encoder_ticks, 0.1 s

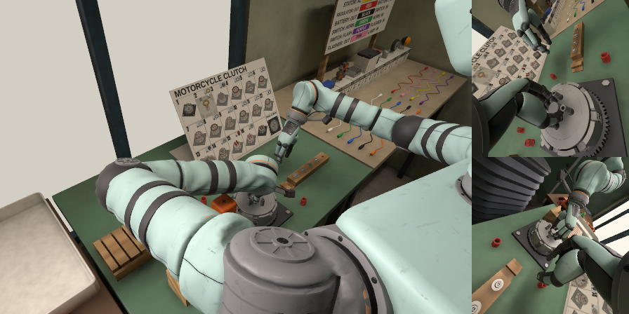R joints 56 35 -41 68 -120 106 67, 502 -135 116, 0 0 -100, -38 92 0, 15, tips 12 20 104, 13 59 105, 5 37 62. L joints 72 36 -90 110 49 -72 99, 429 1 77, 2 0 -100, -88 48 -1, 17, tips 13 -23 104, 20 -54 105, 5 -53 106. Torso joints 301. Base. Camera -42 341 709, 66 -37 -65, -45 -89 6
2680,2442,1587,2827,681,3255,2805,15,12,20,104,13,59,105,5,37,62,2872,2458,1025,3294,2605,1230,3173,17,13,-23,104,20,-54,105,5,-53,106,301,0,0,2048

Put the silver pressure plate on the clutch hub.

2680,2442,1587,2827,681,3255,2805,15,12,20,104,13,58,105,5,37,62,2872,2458,1025,3295,2606,1229,3173,19,13,-22,104,20,-56,105,5,-55,106,301,0,0,2048
